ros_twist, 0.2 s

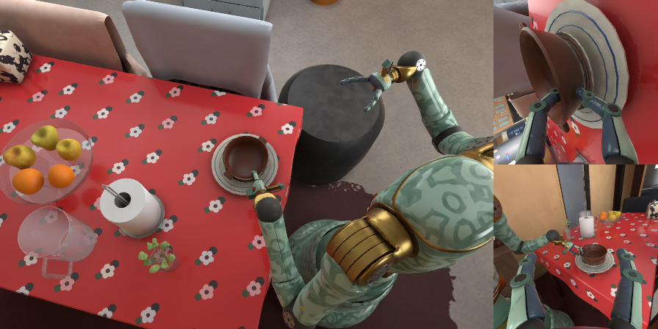R 350 -86 264, 4 100 -7, 100 -5 -9, 83, tips 0 -50 96, 0 49 97. L 362 201 52, 74 -21 -64, -60 25 -76, 2, tips 0 4 95, 0 -9 97. Camera 80 382 959, 33 -19 -92, -52 -85 -1

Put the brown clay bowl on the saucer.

right_twist: {linear: {x: 0.000, y: 0.000, z: 0.000}, angular: {x: 0.00, y: 0.00, z: 0.00}}
right_gripper: {position: 0.083}
right_thumb: {thumb_x: 0.000, thumb_y: 0.000, thumb_z: 0.000}
right_index: {index_x: 0.000, index_y: 0.000, index_z: 0.000}
left_twist: {linear: {x: 0.001, y: 0.003, z: 0.000}, angular: {x: 0.00, y: 0.03, z: 0.00}}
left_gripper: {position: 0.007}
left_thumb: {thumb_x: 0.000, thumb_y: 0.028, thumb_z: 0.002}
left_index: {index_x: 0.000, index_y: -0.028, index_z: 0.002}
